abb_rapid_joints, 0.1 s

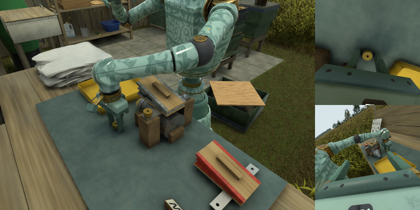R joints 55 36 -22 124 -96 77 -33, 402 -58 1236, 5 98 -21, 99 -8 -13, 110. L joints 82 41 -81 59 -128 100 8, 593 361 917, 1 -2 -100, 36 -93 2, 42. Torso joints 341. Base. Camera 683 891 1397, -35 -71 -61, -90 44 0
T_ROB_R: MoveAbsJ [54.8,36.1,-21.7,123.6,-96.1,77.1,-32.5], vmax, fine, tool0;
T_ROB_R: g_MoveTo 110.0;
T_ROB_L: MoveAbsJ [82.4,40.9,-81.4,58.7,-128.4,99.8,8.0], vmax, fine, tool0;
T_ROB_L: g_MoveTo 42.4;
Set_torso [340.8];
Set_base [0.0,0.0,0.0];

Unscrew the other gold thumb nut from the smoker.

T_ROB_L: MoveAbsJ [82.7,41.0,-81.4,59.1,-128.4,100.0,8.1], vmax, fine, tool0;
Set_base [-0.1,0.0,0.0];
